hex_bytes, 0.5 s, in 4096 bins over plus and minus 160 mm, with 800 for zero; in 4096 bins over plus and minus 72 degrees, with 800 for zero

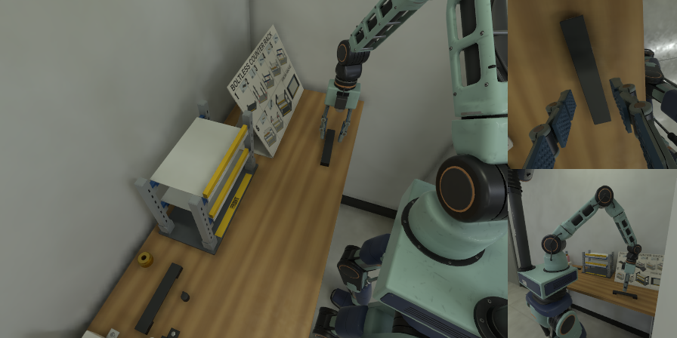R 251 689 692, -3 99 -13, 96 0 -29, 48. Base. Camera 1564, -2 79 62, 100 3 0

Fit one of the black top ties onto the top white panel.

81A7F8A17800800800A78800800800
